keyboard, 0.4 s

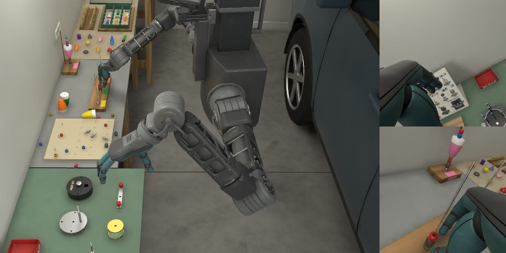R -387 1317 1852, -20 97 -13, -53 0 85, 12, tips 15 28 125, 15 65 126, 6 44 74, -10 40 66. L -129 837 800, 0 100 0, 99 0 15, 96, tips 15 12 123, 21 -106 124, 4 -106 125, -13 -107 122. Base. Camera 1389, 2 65 76, 100 -4 0

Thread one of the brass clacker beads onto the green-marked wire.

R> d45 f1 s59 k2 q8 j2 x1
